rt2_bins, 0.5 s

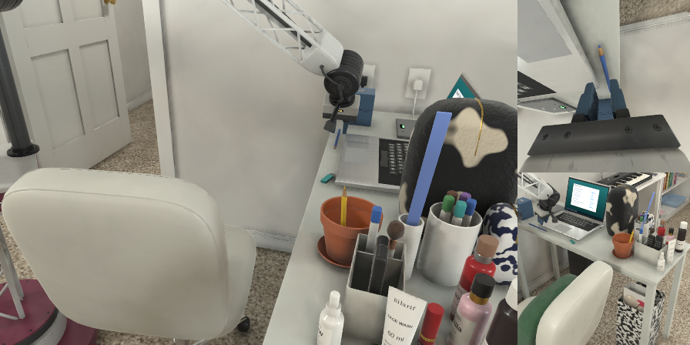R 439 1008 61, -30 30 -91, -71 -71 0, 22. Camera 1278 253 468, -77 44 -45, 49 87 1

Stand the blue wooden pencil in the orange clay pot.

0 126 125 100 128 128 128 212
